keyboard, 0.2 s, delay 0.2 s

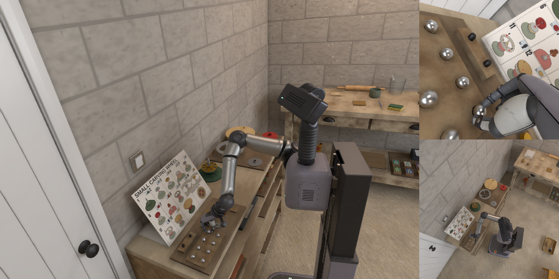R -108 945 866, 0 100 0, -98 0 21, 6, tips 13 25 104, 13 52 105, 5 37 59, -8 34 53. Base. Camera 976, -5 47 88, 99 11 0

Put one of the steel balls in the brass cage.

> r19 w36 q1 x6 ring 0 1 -2
